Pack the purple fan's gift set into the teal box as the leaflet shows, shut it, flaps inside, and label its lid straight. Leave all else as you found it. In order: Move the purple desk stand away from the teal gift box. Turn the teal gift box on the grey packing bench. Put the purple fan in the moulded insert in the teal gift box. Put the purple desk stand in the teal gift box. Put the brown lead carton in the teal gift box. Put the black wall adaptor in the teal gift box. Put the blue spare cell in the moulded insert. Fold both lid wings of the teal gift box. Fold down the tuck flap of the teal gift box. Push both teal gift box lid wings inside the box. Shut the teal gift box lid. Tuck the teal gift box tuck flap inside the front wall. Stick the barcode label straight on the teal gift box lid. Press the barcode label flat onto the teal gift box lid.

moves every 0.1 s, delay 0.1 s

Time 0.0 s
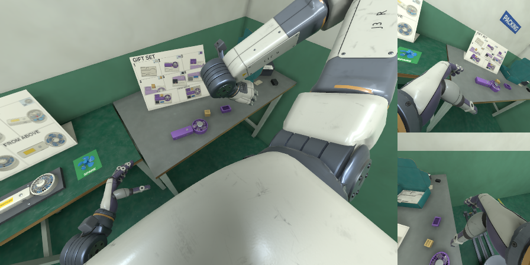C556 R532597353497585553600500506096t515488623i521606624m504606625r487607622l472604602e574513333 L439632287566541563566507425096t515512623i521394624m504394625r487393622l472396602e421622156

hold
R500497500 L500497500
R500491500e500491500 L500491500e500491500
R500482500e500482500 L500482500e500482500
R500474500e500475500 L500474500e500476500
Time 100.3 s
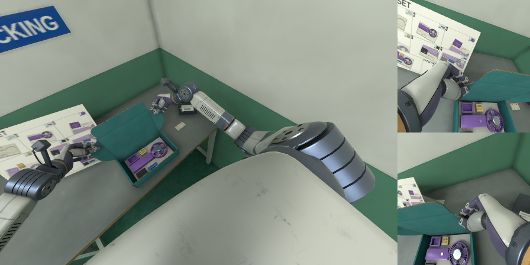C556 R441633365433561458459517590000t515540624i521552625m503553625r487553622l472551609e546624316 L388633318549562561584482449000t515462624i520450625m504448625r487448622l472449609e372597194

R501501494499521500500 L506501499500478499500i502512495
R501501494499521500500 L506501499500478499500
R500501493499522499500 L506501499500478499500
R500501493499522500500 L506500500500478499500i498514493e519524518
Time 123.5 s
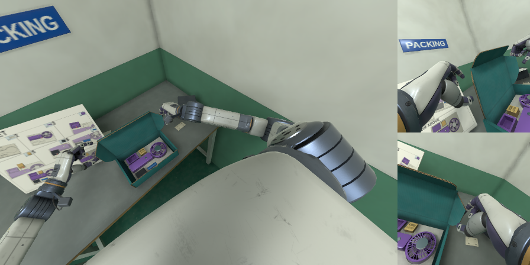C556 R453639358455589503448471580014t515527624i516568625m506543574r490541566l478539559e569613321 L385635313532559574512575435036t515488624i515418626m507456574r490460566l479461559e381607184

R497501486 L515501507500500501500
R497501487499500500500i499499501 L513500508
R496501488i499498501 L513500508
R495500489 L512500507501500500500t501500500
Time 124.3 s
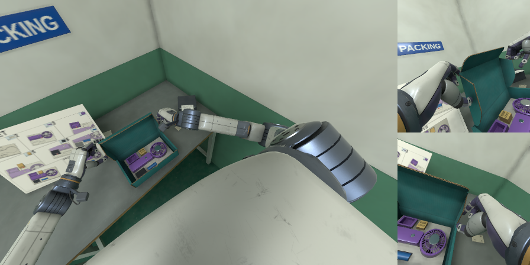C556 R450639349455589503448471580014t515527624i515567626m506543574r490541566l478539559e567616318 L396635317531558576510577437038t513490624i515418626m507456574r490460566l479461559e385612186

R511511486 L519507481507500506500t504498500
R512513485 L519509480508500507500t505498500
R513516486 L519512480509500507500t505498500
R512517487 L518513481509500507500t505498500e535519485
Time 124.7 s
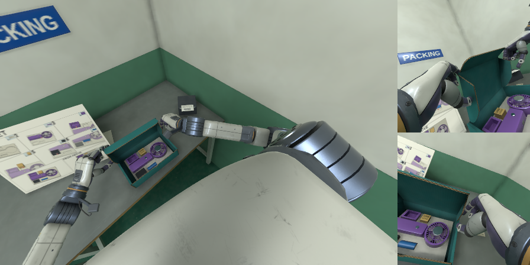C556 R454644344455589503448471580013t515527624i515567625m506543574r490541566l478539559e571617314 L402638310526553581503583445038t513489624i515418626m507456574r490460566l479461559e394618179

R511518488i500499499 L518516482508500507500
R510519489 L517517483508500507500t504498500
R509520490 L516519484508500507500
R508520491i500499500 L515521484508500507500
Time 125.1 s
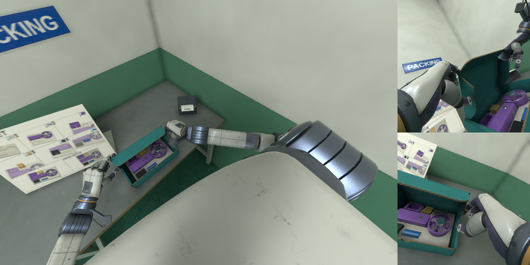C556 R458650339455589503448471580014t515526624i515567625m506544574r490541566l478539559e576618308 L408643303521546586495589454037t515488624i515417626m507456574r490460566l479461559e406624174

R507520492 L514522485508500507500
R507519494 L513523486508501507500t503498501i500502500
R510511499e509496497 L511523488509501509500
R513502503i501499500e512490503 L508522489510502510500
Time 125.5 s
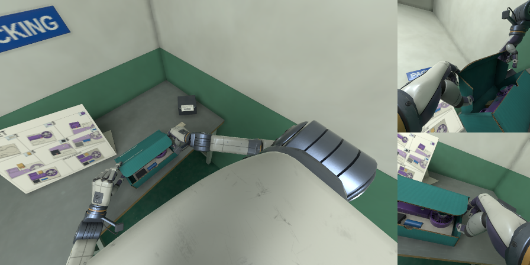C556 R461658336455589502448471580014t515526624i515567625m506544574r490541566l478539559e578620303 L413651298517538591486592464037t516488625i515416626m507456574r490460566l479461559e416628172

R517496504 L506519492508501507500t502499500i501503499
R519495500 L504514495505501503500t500497500i501504500r500500499
R522492494502500500500i499500500 L502510497502500500500t500493499i501508500m500500498r500500498l500499498
R524488486503500501500 L501507498501500499500t500491499i501511500m500500497r500500497l500500497
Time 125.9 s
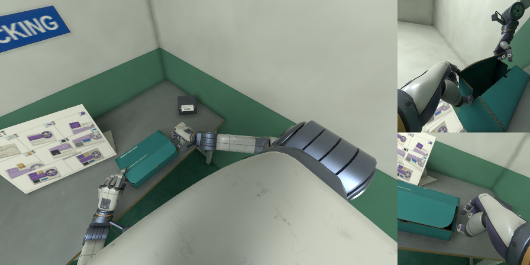C556 R468657337455589502448471580013t515527624i516567625m506544574r490541566l478539559e584616303 L415657295515530594478594474034t515485625i515415625m507456574r490460566l479461559e421631174

R526486479504500502500 Lt501496500i501509500m500500497r500500497
R525485474505500503500 Lt502498500m500500497r500500497l500500498
R517488465508499505500 L500501500t502501500i500505500m500500497r500500497l500499498
R505492457510499507500e512509446 Lt502502500i500503500m500500497
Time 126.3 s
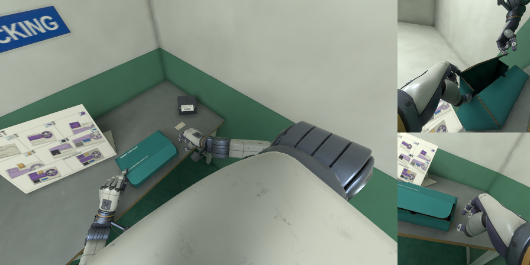C556 R478651328452587508449465578013t515527624i515567625m506543574r490541566l478539559e594610296 L415659295515529594479594474028t514480624i515418626m507456570r491460562l479461556e421632175

R486497456511499507500 Lt502503500m500500499r499499499
R470501459511499507500 Li500502499m500500501r499499501l500500501
R461503463512499507500 Lt502504501i500502500m500500502
R461504464512499508500e463528435 Lm500500502r500500502l500500502
